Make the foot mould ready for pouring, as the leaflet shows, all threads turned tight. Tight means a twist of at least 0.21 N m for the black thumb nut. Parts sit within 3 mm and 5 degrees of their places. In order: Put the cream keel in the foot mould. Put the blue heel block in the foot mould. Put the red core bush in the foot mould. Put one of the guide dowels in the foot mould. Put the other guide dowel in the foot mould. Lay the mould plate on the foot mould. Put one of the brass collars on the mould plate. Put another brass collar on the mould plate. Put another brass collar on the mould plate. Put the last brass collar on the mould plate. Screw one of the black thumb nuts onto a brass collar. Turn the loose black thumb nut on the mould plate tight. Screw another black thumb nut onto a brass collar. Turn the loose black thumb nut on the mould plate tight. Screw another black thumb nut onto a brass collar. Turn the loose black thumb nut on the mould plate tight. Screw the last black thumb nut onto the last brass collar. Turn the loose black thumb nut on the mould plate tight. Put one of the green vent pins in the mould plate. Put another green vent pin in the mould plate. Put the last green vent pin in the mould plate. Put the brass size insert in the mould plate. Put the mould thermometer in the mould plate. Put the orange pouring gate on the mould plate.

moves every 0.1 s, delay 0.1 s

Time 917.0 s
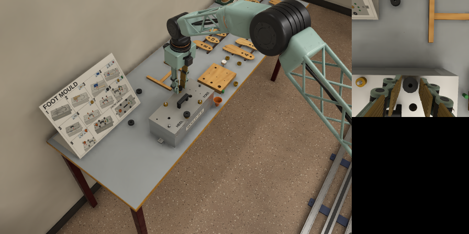C551 R508760503500600500570500571039e571620420

R500500500500458500500
R500500500500457500500
R500500500500457500500
R500500500500457500500
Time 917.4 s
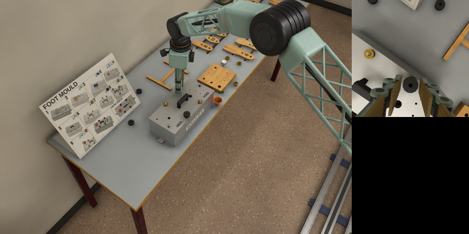C551 R508760503500600500509500600039e571620420

R500500500500458500500
R500500500500458500500
R500500500500457500500
R500500500500457500500
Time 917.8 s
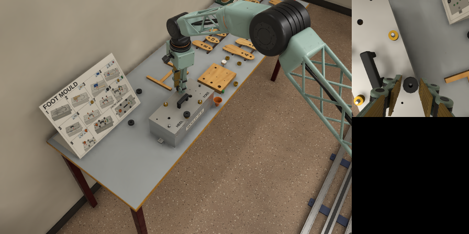C551 R508760503500600500450500587039e571620420

R500500500500458500500
R500500500500458500500
R500500500500457500500
R500500500500457500500
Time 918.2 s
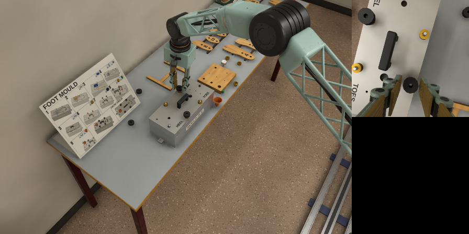C551 R508760503500600500409500542039e571620420

R500500500500458500500
R500499500500461500500
R500500500500466500500
R500500500500479500500
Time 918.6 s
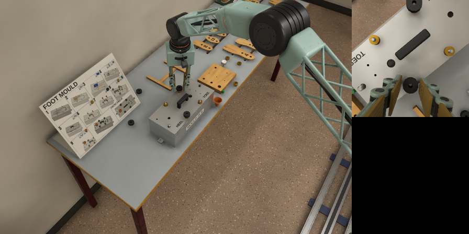C551 R508760503501600500401501484039e571620420

R500500500500492500500
hold
hold
R500501501500500500481
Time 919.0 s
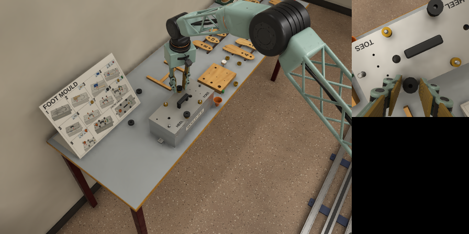C551 R508760503501600500406501465039e571620420

hold
R500500500
hold
hold
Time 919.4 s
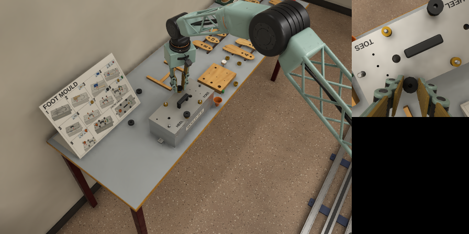C551 R508760503501600500406501465030e571620420

hold
R500499500500503500500
R500499500500517500500
R500499500500532500500
R500499500500540500500
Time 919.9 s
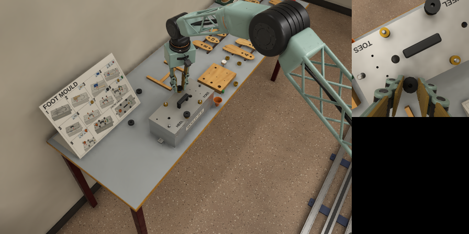C551 R508760503501600500403501474030e571620420

R500499500500542500500
R500499500500542500500
R500499500500542500500
R500499500500542500500
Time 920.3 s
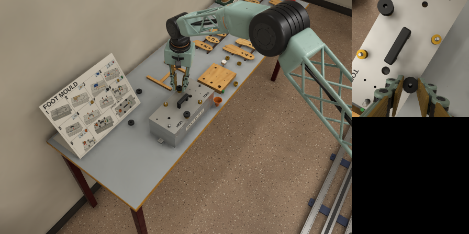C551 R508760503500600500405501532030e571621420

R500499500500543500500
R500499500500543500500
R500499500500542500500
R500499500501542500500
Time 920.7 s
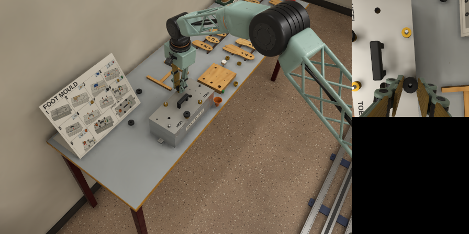C551 R508760503500600499441501580030e571621420

R500499500500542500500
R500499500500542500500
R500499500501542500500
R500499500500543500500
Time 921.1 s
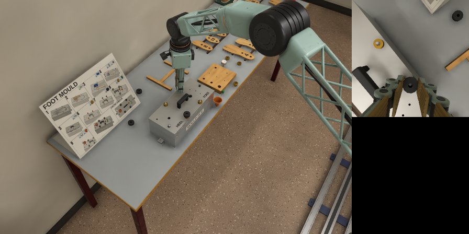C551 R508760503500600500496500600030e571620420

R500499500500543500500
R500499500500542500500
R500499500500542500500
R500499500500542499500
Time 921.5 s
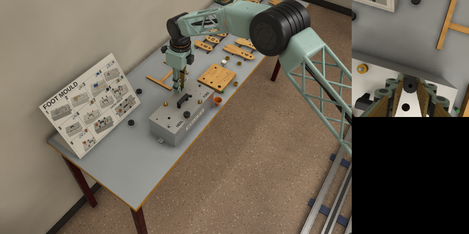C551 R508760503500600500554500584030e571620420

R500499500500542499500
R500499500500542500500
R500499500501543500500
R500499500500542500500
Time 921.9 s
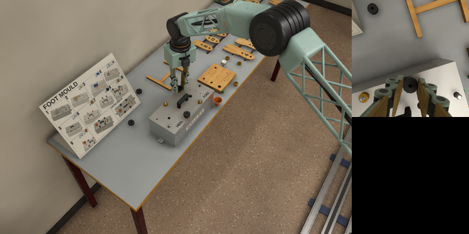C551 R508760503500600500592500538030e571620420

R500499500500542500500
R500499500500542499500
R500499500500542499500
R500499500500542500500
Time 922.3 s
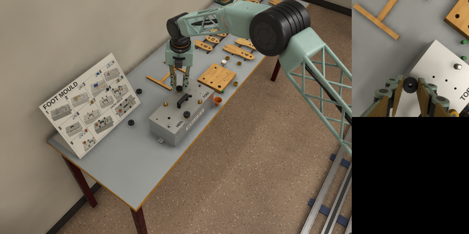C551 R508760503500600500598500479030e571620420

R500499500500543499500
R500499500500543499500
R500499500500542500500
R500499500500542500500
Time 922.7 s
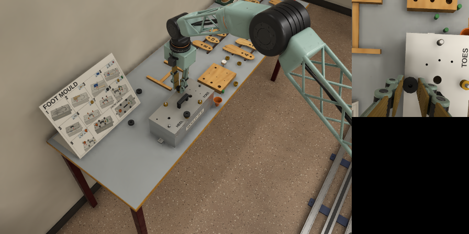C551 R508760503500600500568500427030e571620420

R500499500500542500500
R500499500500543500500
R500499500500542500500
R500499500500542500500
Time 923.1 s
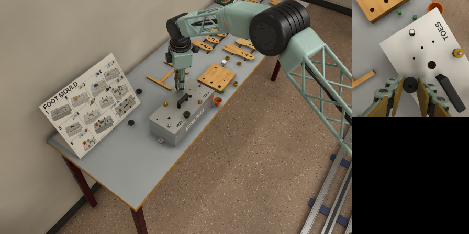C551 R508760503500600500515500401030e571620420

R500499500500541500500
R500499500500539500500
R500499500500534500500
R500499500500525500500
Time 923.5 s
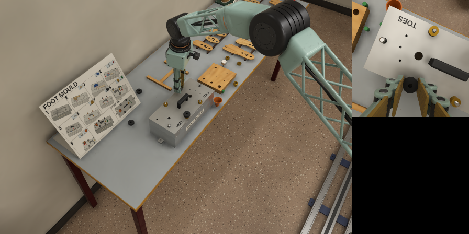C551 R508760503500600500458500409030e571620420

R500499500500516500510
R500499500500507500509
R500499500500502500500
hold
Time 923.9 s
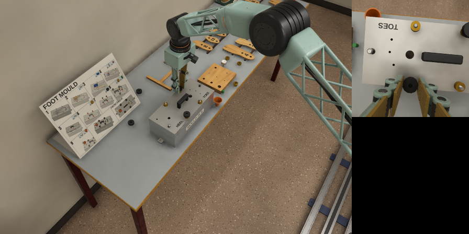C551 R508760503500600500436500424037e571620420

hold
hold
hold
hold
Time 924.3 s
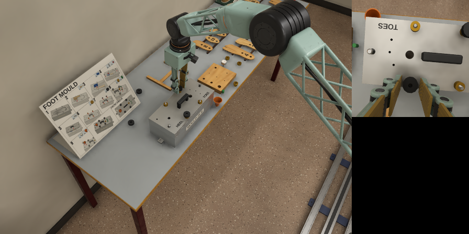C551 R508760503500600500435500424039e571620420

hold
R500500500500483500500
R500500500500466500500
R500500500500457500500
R500500500500457500500
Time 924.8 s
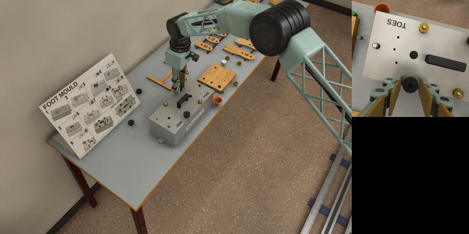C551 R508760503500600500454500411039e571620420

R500500500500457500500
R500500500500457500500
R500500500500457500500
R500500500500457500500
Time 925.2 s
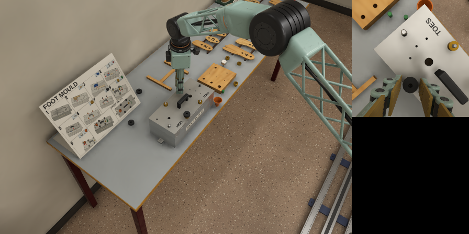C551 R508760503500600500514500401039e571620420

R500500500500458500500
R500500500500458500500
R500500500500457500500
R500500500500457500500
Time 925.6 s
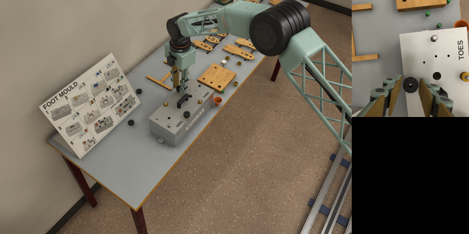C551 R508760503500600500568500427039e571620420

R501500500500457500500
R501500500500457500500
R500500500500458500500
R499500500500458499500
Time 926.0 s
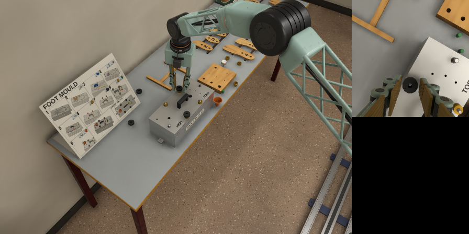C551 R508760503500600500598500480039e571620420

R500500500500457499500
R500500500500457500500
R500500500500457500500
R500500500500457500500
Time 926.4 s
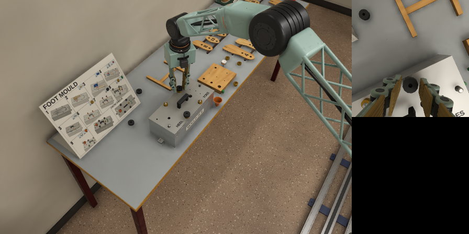C551 R508760503500600500592500540039e571620420

R500500500500457500500
R500500500500458500500
R500500500500458500500
R500500500500457500500
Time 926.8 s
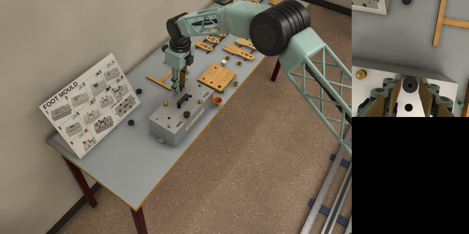C551 R508760503500600500552500586039e571620420

R500500500500457500500
R500500500500458500500
R500501500500458500500
R500500500500457500500
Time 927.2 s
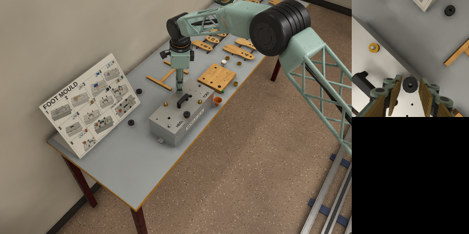C551 R508760503500600500493500600039e571620420

R500499500500457500500
R500500500500457500500
R500500500500457500500
R500500500500458500500
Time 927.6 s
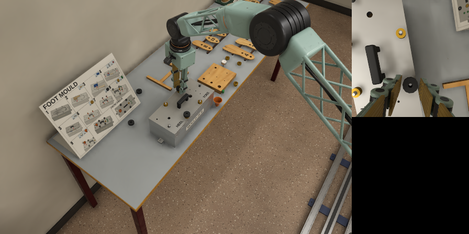C551 R508760503500600500437500578039e571620420

R500500500500458500500
R500500500500457500500
R500500500500457500500
R500500500500458500500
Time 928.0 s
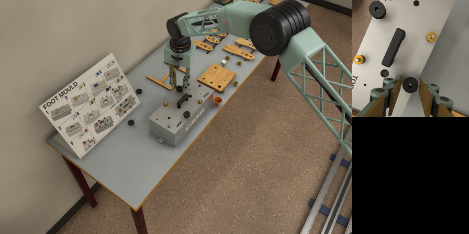C551 R508760503500600500404500527039e571620420

R500500500500461500500
R500500500500466500500
R500500500500479500500
R500500500500492500500
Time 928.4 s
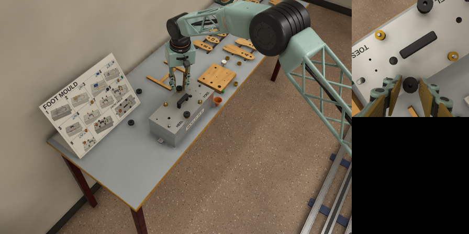C551 R508760503500600500404500472039e571620420

hold
R500500500
R500499500500500500482
hold
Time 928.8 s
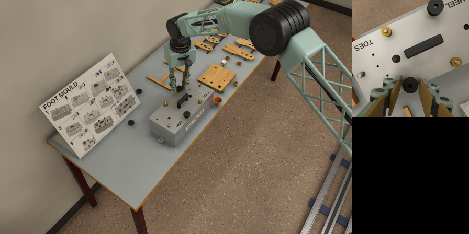C551 R508760503500600500406500465039e571620420

hold
hold
hold
hold
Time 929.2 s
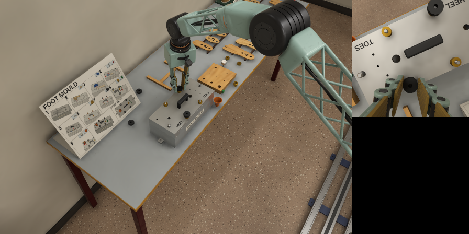C551 R508760503500600500406500465030e571620420

R500500500500503500500
R500501500500517500500
R500501500500532500500
R500501500500540500500
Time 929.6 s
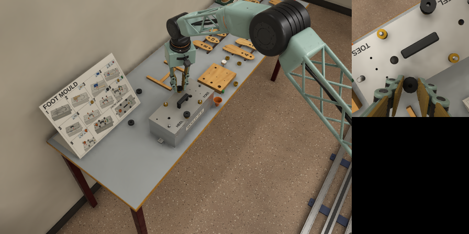C551 R508760503500600500402500480030e571620420

R500501500500542500500
R500501500500542500500
R500501500500542500500
R500501500500543500500
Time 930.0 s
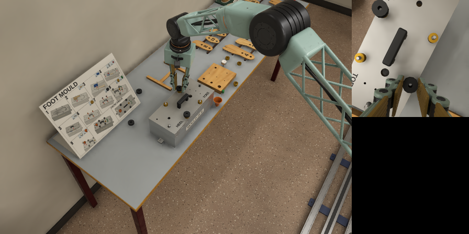C551 R508760503500600500408500538030e571620420

R500501500500543500500
R500501500500542500500
R500501500500542500500
R500501500500542500500
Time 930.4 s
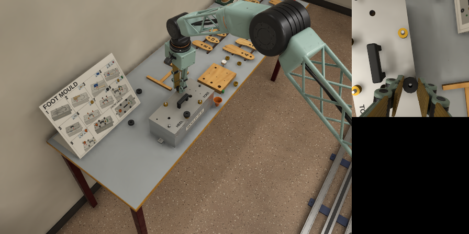C551 R508760503500600500446500584030e571620420

R500500500500542500500
R500500500500542500500
R500501500500543500500
R500501500500543500500
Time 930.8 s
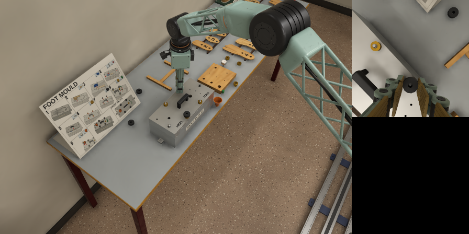C551 R508760503500600500504500600030e571620420

R500501500500542500500
R500501500500542500500
R500501500500542500500
R500501500500542500500
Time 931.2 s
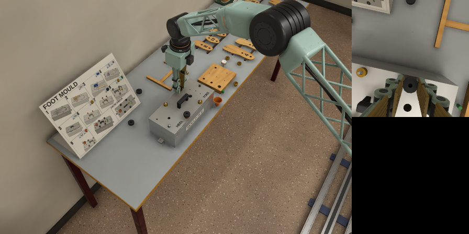C551 R508760503500600500560500580030e571620420

R500501500500542500500
R500501500500543500500
R500501500500543500500
R500501500500542500500
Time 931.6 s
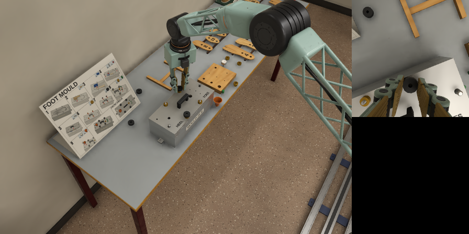C551 R508760503500600500595500531030e571620420

R500501500500542500500
R500501500500542500500
R500501500500542500500
R500501500500542500500
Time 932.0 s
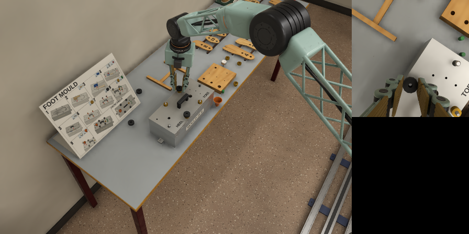C551 R508760503500600500598500479030e571620420

R500501500500543500500
R500501500500543500500
R500501500500542500500
R500501500500542500500
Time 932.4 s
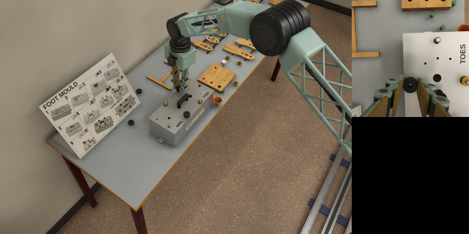C551 R508760503500600500562500422030e571620420

R500501500500542500500
R500501500500542500500
R500501500500542500500
R500501500500543500500
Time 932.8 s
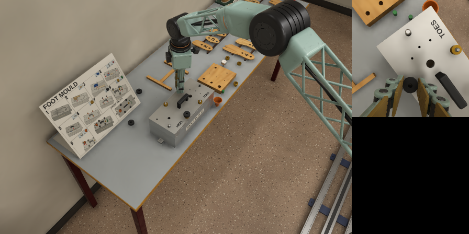C551 R508760503500600500507500400030e571620420

R500501500500541500500
R500501500500539500500
R500500500500534500500
R500500500500525500500
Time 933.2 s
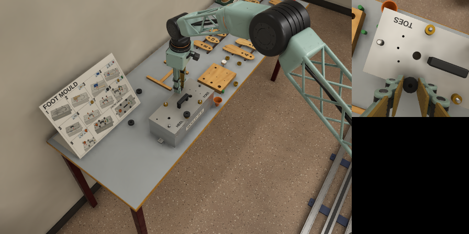C551 R508760503500600500452500412030e571620420

R500500500500516500510
R500500500500507500509
R500500500500502500500
hold
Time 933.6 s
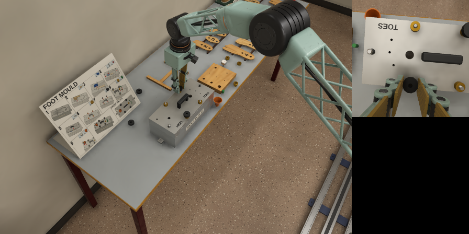C551 R508760503500600500435500424030e571620420

hold
hold
hold
hold
R500500500
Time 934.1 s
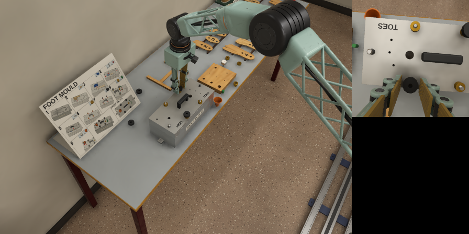C551 R508760503500600500435500424039e571620420

hold
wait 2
R500500500500483500500
R500500500500466500500
R500500500500457500500
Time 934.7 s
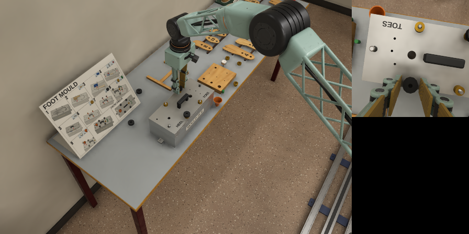C551 R508761503500600500448500415039e571620420

R500500500500457500500
R500500500500457500500
R500500500500457500500
R500500500500458500500
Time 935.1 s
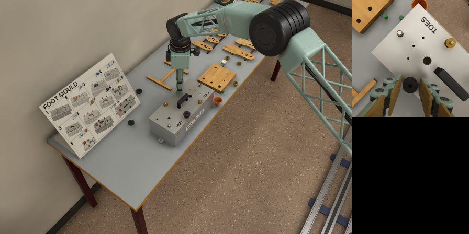C551 R508761503500600500507500400039e571620420

R500500500500458500500
R500500500500457500500
R500500500500457500500
R500500500500458500500
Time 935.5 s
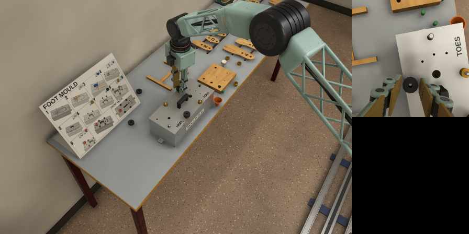C551 R508761503500600500563500422039e571620420

R500500500500458500500
R500500500500457500500
R500500500500457500500
R500500500500457499500
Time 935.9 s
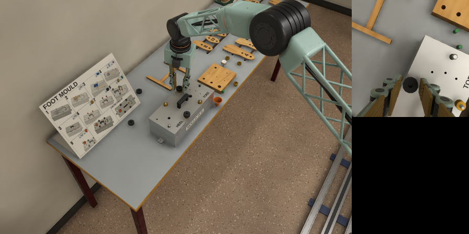C551 R508760503500600500596500472039e571620420

R500500500500458499500
R500500500500458500500
R500500500500457500500
R500500500500457500500
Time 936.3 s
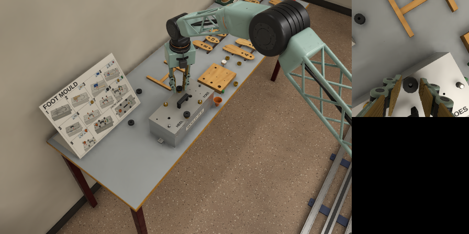C551 R508761503500600500595500532039e571620420

R500501500500458500500
R500500500499458500500
R500499500500457500500
R500500500500457500500
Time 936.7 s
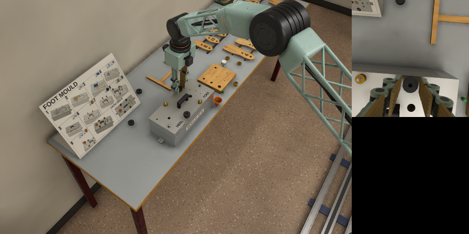C551 R508760503500600500559500581039e571620420

R500500500500457500500
R500500501500458500500
R500500500500458500500
R500499500500458500500
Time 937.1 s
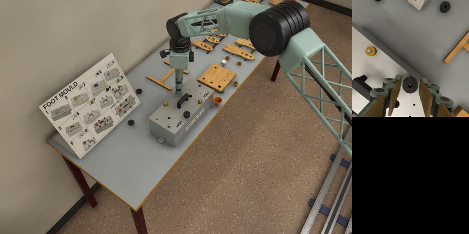C551 R508761503500600500509500600039e571621420

R500500500500457500500
R500501500500457500500
R500500500500457500500
R500500500500457500500
